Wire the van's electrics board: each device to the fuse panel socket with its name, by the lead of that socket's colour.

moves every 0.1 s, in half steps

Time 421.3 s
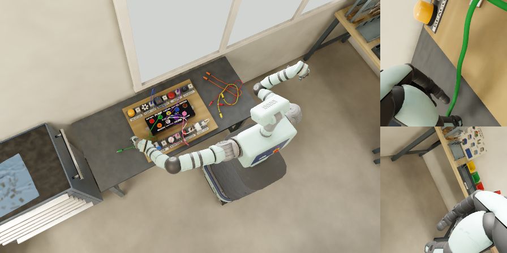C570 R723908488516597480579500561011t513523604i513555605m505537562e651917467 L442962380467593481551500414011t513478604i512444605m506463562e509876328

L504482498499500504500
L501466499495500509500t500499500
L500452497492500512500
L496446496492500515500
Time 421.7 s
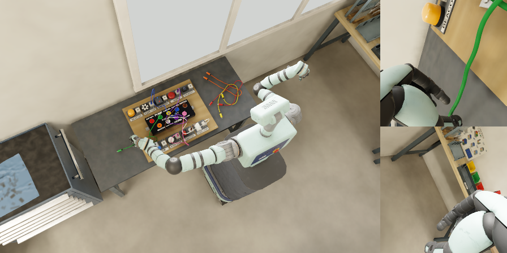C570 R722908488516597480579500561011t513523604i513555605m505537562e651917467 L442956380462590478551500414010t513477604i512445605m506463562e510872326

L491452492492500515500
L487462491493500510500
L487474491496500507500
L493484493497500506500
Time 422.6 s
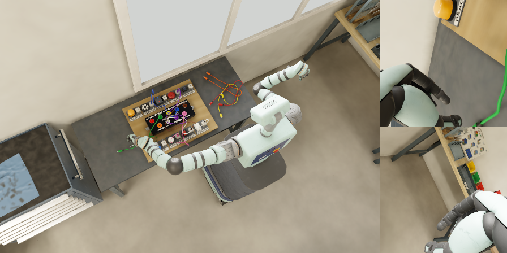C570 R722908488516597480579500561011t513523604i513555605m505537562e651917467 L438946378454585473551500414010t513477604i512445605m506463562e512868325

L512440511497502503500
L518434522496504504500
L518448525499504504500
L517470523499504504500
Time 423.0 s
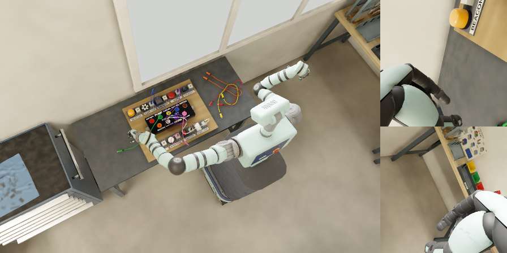C570 R723908488516597480579500561011t513523604i513555605m505537562e651917467 L441934382451583473549500413010t513477604i512445605m506463562e514861324

L511486512
hold
L503496500
hold
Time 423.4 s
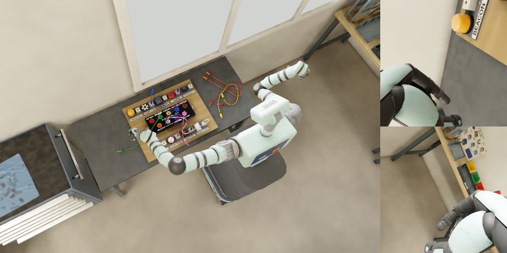C570 R722908488516597480579500561011t513523604i513555605m505537562e651917467 L441933384450582473548500412010t513477604i512445605m506463562e514861324

hold
B497506500
B493518500
B488530500
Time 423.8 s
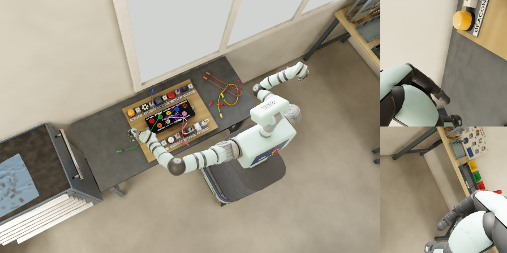C570 R721910485515597479579501561011t513523604i513555605m505537562e648917465 L439932381449582473548500412010t513477604i512445605m506463562e512861321

B484540500
B480548500
B478554500
B477556500
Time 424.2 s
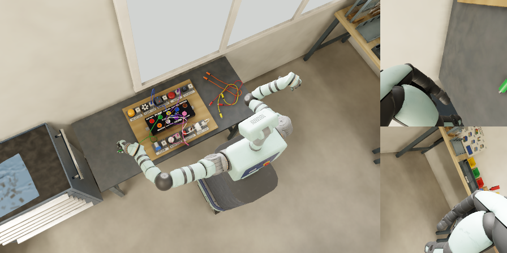C570 R704908465516597480579500561011t513523604i513555605m505537562e634916448 L423933361450582473548500412010t513477604i512445605m506463562e498861304

B477556500
B479553500
B482546500
B484538501
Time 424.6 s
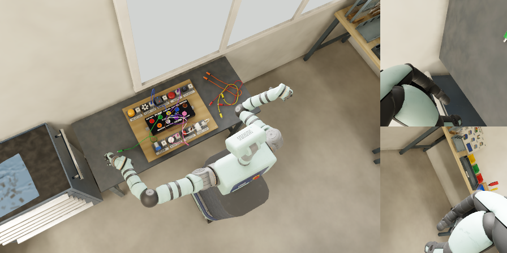C570 R688908446516597480579500561011t513523604i513555605m505537562e618917428 L407933342450582473548500412010t513477604i512445605m506463562e482861284

B488528501
B494516500
hold
hold
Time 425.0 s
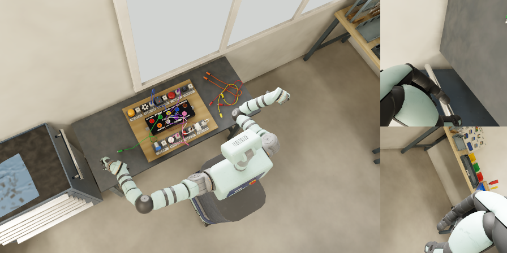C570 R684908442516597480579500562011t513523604i513555605m505537562e613917422 L403933337450582473548500412010t513477604i512445605m506463562e476861277

hold
hold
hold
hold
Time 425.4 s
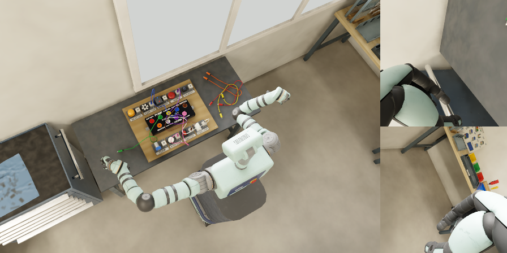C570 R685908442516597480579500562011t513523604i513555605m505537562e613917422 L404933338450582473548500412010t513477604i512445605m506463562e476861278

hold
hold
hold
hold
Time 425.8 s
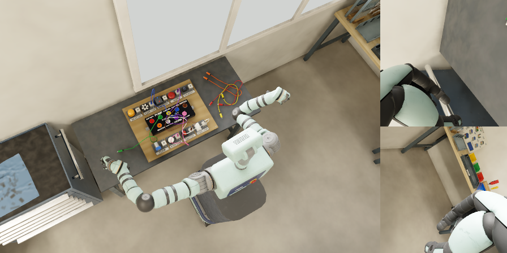C570 R685908442516597480579500562011t513523604i513555605m505537562e613917422 L404933338450582473548500412010t513477604i512445605m506463562e476861278

L512490514499502501500
L521484533497504506500
L538482559496508510500
L551486581495510512500
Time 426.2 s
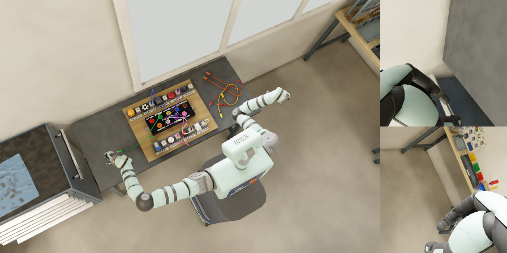C570 R685908442516597480579500562011t513523604i513555605m505537562e613917422 L409930348445579473544500410010t513477604i512445605m506463562e475863279

L557498592494510513500
L555516594494512513500
L549542583495512514500
L541566567495512514500
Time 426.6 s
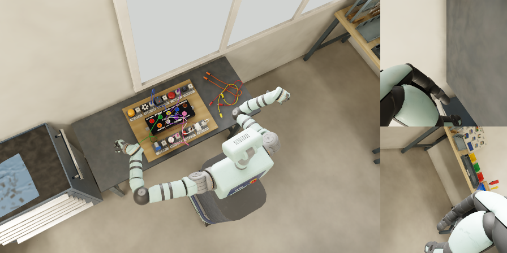C570 R685908442516597480579500562011t513523604i513555605m505537562e613917422 L420937367435571475536500407010t513477604i512445605m506463562e470875287

L527578541495510512500
L516580518496508510500
L507562504499506507500
L503538500
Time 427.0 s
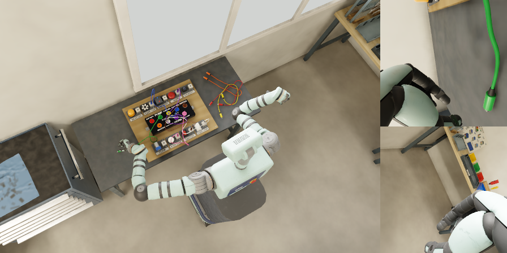C570 R685908442516597480579500562011t513523604i513555605m505537562e613917422 L423953371429567477531500405010t513477604i512445605m506463562e469890292

L504518498
hold
hold
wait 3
L500496497
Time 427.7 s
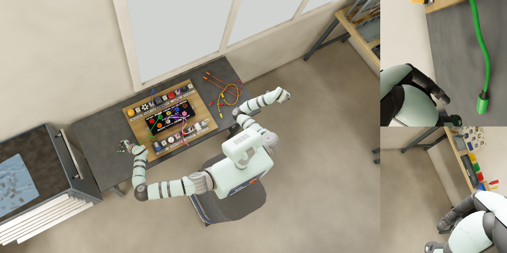C570 R685908442516597480579500562011t513523604i513555605m505537562e613917422 L423954371429567477531500405010t513477604i512445605m506463562e469891293

hold
hold
hold
L503506497
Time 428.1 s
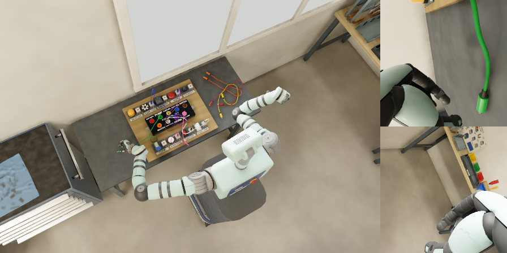C570 R685908442516597480579500562011t513523604i513555605m505537562e613917422 L423955371429567477531500405010t513477604i512445605m506463562e469891293

L503520494500500497500
L503532494
L504540496500498497500e501522514
L503534497
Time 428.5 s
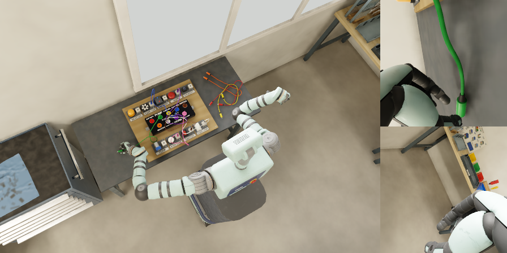C570 R685908442516597480579500562011t513523604i513555605m505537562e613917422 L423963370431568476532499405010t513477604i512445605m506463562e469895294

L503522500501500499500
L501512499
L503504500
hold
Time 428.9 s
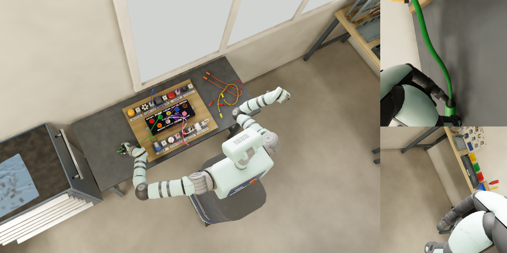C570 R685908442516597480579500562011t513523604i513555605m505537562e613917422 L423966370431569477532500405010t512477604i512445605m506463562e469897295

hold
Lt501501501
hold
Lt501499500i500502500
Lt501495500i501504500
hold
Lt501495500i501505500
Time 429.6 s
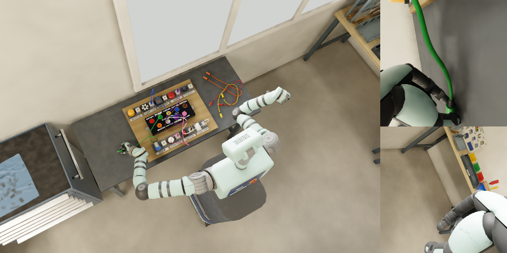C570 R685908442516597480579500562011t513523604i513555605m505537562e613917422 L423966370431569477532500405006t512473605i513446605m506463562e469897295

Lt501495500i501505500
Lt500495500i500506500
Lt500495500i501507500
Lt501495498i501506498
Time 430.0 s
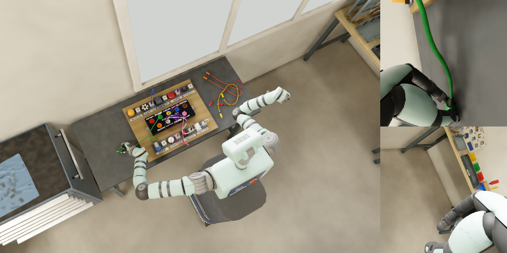C570 R685908442516597480579500562011t513523604i513555605m505537562e613917422 L423965370431569477532500405002t512470605i513448607m506463562e469897295

Lt502487495i503515494m500500498
Lt503479491i504522490m500500497
Lt503478490i505524489
L503494497i504524489m500500497
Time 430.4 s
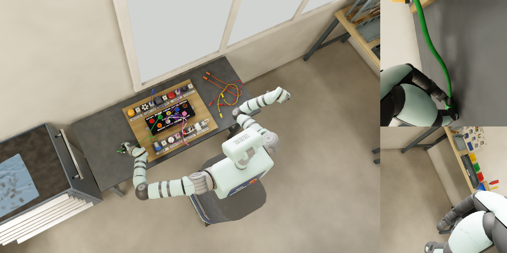C570 R685908442516597480579500562011t513523604i513555605m505537562e613917422 L423965370431569477532500405000t513468604i513449606m506463560e469897295

L503484497m500500497
L501470499t502482493i504521491
L501458499t501489496i502515495m500500497
L501448499t501491497i502512496
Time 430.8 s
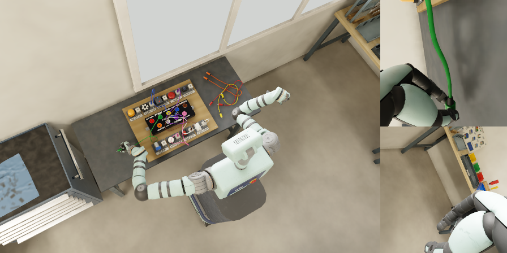C570 R685908442516597480579500562011t513523604i513555605m505537562e613917422 L423959370431569477532500405000t513469604i513449606m506463556e469894293

L503444500m500500498
L503452500m500500498
L501464499m500500498
L501480499
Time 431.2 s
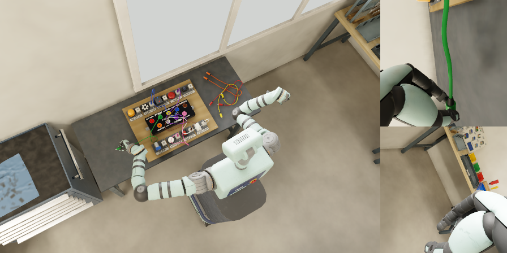C570 R685908442516597480579500562011t513523604i513555605m505537562e613917422 L423950370431569477532500405001t513470604i514449606m506463554e469888292

hold
hold
L501478499
L504456498501502499500
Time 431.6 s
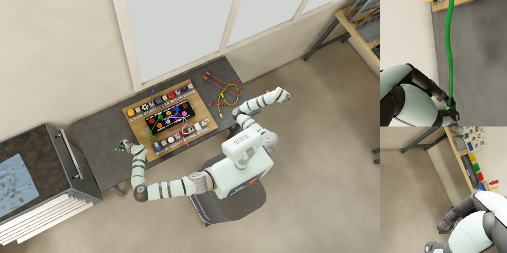C570 R684908442516597480579500562011t513523604i513555605m505537562e613917422 L423947370431569477531500405001t513470604i514449606m506463553e469886291

L518430501504506493500
L536416505505508486500
L561426510506508478500t501488496i501513495m500499499
L584444514509508473500t501486495i502515494
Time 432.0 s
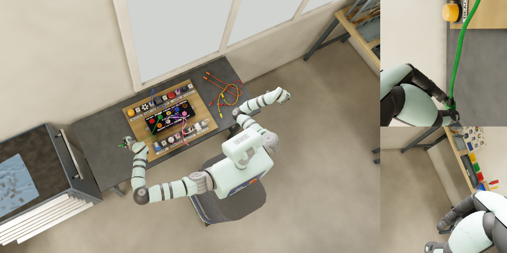C570 R685908442516597480579500561011t513523604i513555605m505537562e613917422 L430934372437576483527500404001t513470604i513449606m506463553e470875287

L596464517510508463500t502484494i503517493
L600480518511506456500t502481492i503519492
L600490518513504450500t503479491i504521491
L596494517513504444500t503477490i504523490
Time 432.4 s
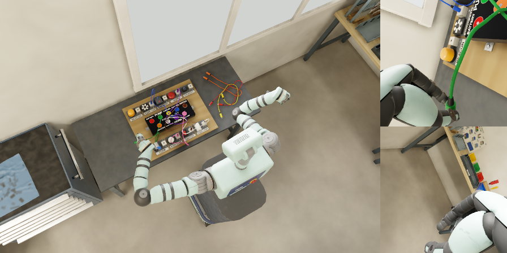C570 R685908442516597480579500562011t513523604i513555605m505537562e613917422 L455930376468595493522500402001t513469604i513450605m506462552e472869285

L589494516513506444500
L581496514514504443500
L573498512513502441500
L567500512513502441500
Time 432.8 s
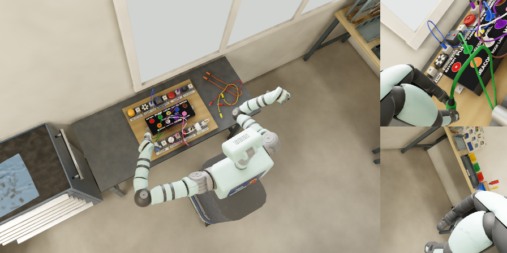C570 R685908442516597480579500562011t513523604i513555605m505537562e613917422 L473930379511599502519500402000t513469604i515450606m506462552e472867284

L563504511513502441500
L560508511513502441500
L556516510511502443500
L550524510510502444500
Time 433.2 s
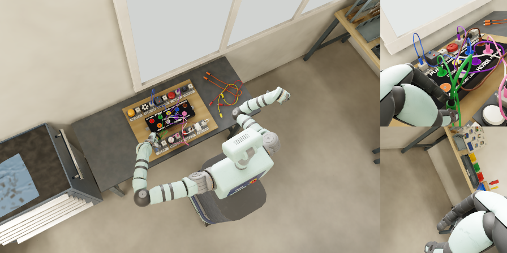C570 R685908442516597480579500562011t513523604i513555605m505537562e613917422 L487933382552585510518500402000t513469604i515450606m506462552e471872285

L537530507509500457500t503480492i502520491e492554509
L526536502507500471500t503487496i501513495e495546509
L516530501503500484500t503490497i500511496
L507518501
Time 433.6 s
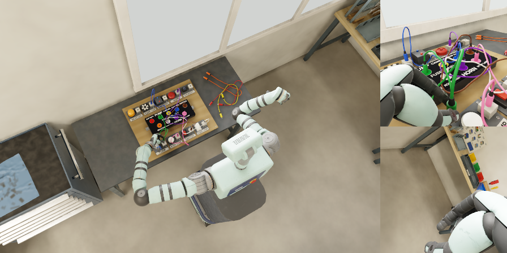C570 R685908442516597480579500562011t513523604i513555605m505537562e613917422 L492940383567573513518501402002t514470605i514450606m506462552e470882286

L504506498t502488496
Lt501488496i501510496
hold
hold
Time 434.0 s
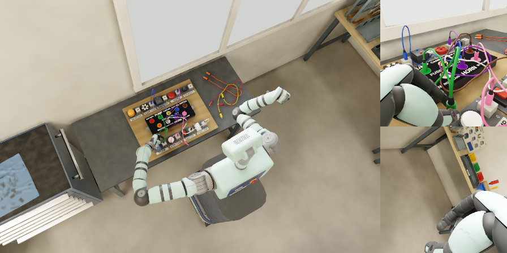C570 R685908442516597480579500562011t513523604i513555605m505537562e613917422 L492940383567573513518501402002t514470605i513450605m506462552e470883286

L500510500
L500524500501500501500
L500532497
L501536496503500503500
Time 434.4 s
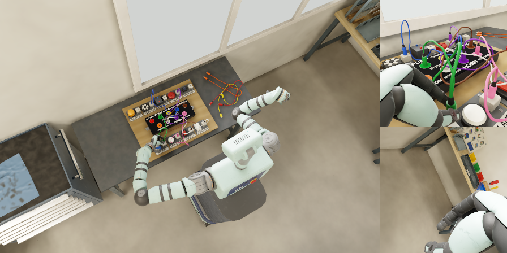C570 R685908442516597480579500562011t513523604i513555605m505537562e613917422 L492946383566574513518502402002t514470605i513450605m506462552e470887287

L501528499
L501516499t500489496
L503510500
L503508500
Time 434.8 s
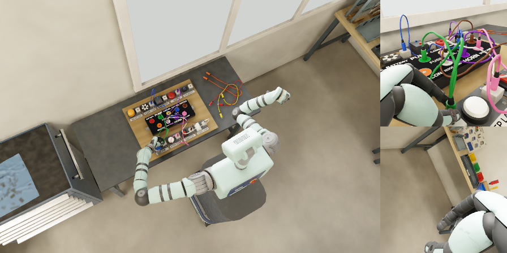C570 R685908442516597480579500562011t513523604i513555605m505537562e613917422 L492951383566574514518503402001t514470605i513450605m506462552e470891287

L503506497
L501506496
Lt499488496i502512496
Lt499486495i503515495
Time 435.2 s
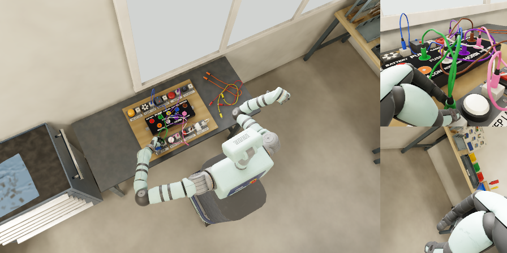C570 R685908442516597480579500562011t513523604i513555605m505537562e613917422 L492952383566574514518503402001t514469604i513449605m506462552e470892287

Lt499484494i503517494
Lt499482493i503519493
Lt500479492i503521491
Lt500477490i503523489
